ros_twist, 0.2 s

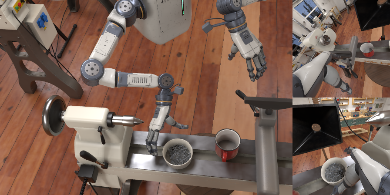R 486 -288 995, 64 7 -76, 17 -98 5, 96, tips 15 -32 111, 21 125 111, 4 126 112, -13 125 110, -29 119 90. L 477 24 1172, 0 0 -100, -100 0 0, 96, tips 15 12 123, 21 -106 124, 4 -106 125, -13 -107 122, -28 -104 102. Camera 978 -536 2007, -57 22 -79, 52 84 -14

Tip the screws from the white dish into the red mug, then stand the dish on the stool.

right_twist: {linear: {x: 0.092, y: 0.005, z: -0.089}, angular: {x: 0.00, y: 0.00, z: 0.00}}
right_gripper: {position: 0.096}
right_thumb: {thumb_x: -0.001, thumb_y: 0.013, thumb_z: 0.008}
right_index: {index_x: 0.000, index_y: -0.023, index_z: 0.018}
right_middle: {middle_x: 0.000, middle_y: -0.023, middle_z: 0.018}
right_ring: {ring_x: 0.000, ring_y: -0.012, ring_z: 0.009}
right_little: {little_x: 0.001, little_y: -0.009, little_z: 0.007}
left_twist: {linear: {x: 0.000, y: 0.000, z: 0.000}, angular: {x: 0.00, y: 0.00, z: 0.00}}
left_gripper: {position: 0.096}
left_thumb: {thumb_x: 0.000, thumb_y: 0.000, thumb_z: 0.000}
left_index: {index_x: 0.000, index_y: 0.000, index_z: 0.000}
left_middle: {middle_x: 0.000, middle_y: 0.000, middle_z: 0.000}
left_ring: {ring_x: 0.000, ring_y: 0.000, ring_z: 0.000}
left_little: {little_x: 0.000, little_y: 0.000, little_z: 0.000}
